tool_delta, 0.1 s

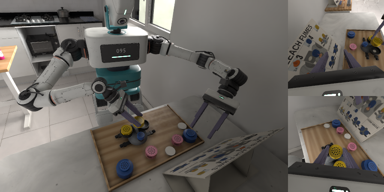R 3 551 529, 69 72 -7, -10 0 -99, 57. L 259 464 399, -52 69 -50, -70 0 72, 66. Base. Camera 673, 3 60 80, 100 -5 0

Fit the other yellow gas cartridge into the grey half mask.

R508474518505501496490 L500500500500500500500 B500500500
